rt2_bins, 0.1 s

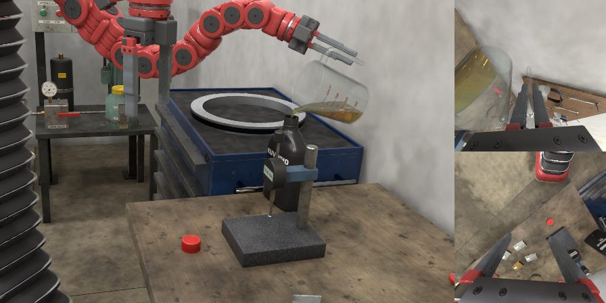R 668 -251 334, 0 0 -100, 0 100 0, 80. L 864 261 366, 95 8 -30, 27 26 92, 10. Camera 1133 -922 573, -40 84 -36, 89 45 7

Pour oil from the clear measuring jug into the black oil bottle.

0 128 128 128 128 128 128 0 128 128 128 129 126 128 254
